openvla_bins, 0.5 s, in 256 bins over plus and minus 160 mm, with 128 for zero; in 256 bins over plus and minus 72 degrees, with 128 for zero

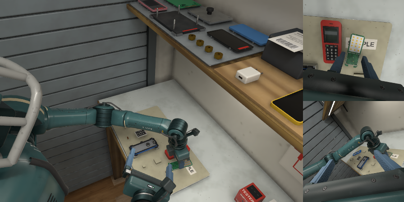R -2 177 643, 10 -49 86, 90 42 14, 110. L 115 252 927, 10 73 68, 30 63 -72, 46. Base. Camera 832, 2 -76 -65

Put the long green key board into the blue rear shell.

128 128 128 128 128 128 255 128 132 132 128 128 128 106 128 128 128
